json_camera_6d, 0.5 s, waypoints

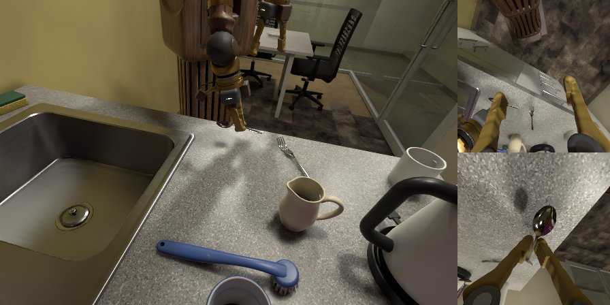R 33 -78 641, 23 78 58, 17 -62 76, 5. L 121 -319 693, -8 76 64, 84 -29 45, 100. Camera 1309, 8 -76 -64
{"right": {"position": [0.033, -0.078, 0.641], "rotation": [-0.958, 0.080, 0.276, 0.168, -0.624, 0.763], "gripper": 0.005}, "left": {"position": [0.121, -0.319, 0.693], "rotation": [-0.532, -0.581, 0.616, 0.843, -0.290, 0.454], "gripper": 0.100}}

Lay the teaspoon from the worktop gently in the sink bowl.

{"right": {"position": [-0.140, -0.105, 0.550], "rotation": [-0.936, 0.024, 0.350, 0.266, -0.605, 0.751], "gripper": 0.000}, "left": {"position": [0.121, -0.319, 0.693], "rotation": [-0.532, -0.580, 0.617, 0.842, -0.290, 0.455], "gripper": 0.100}}
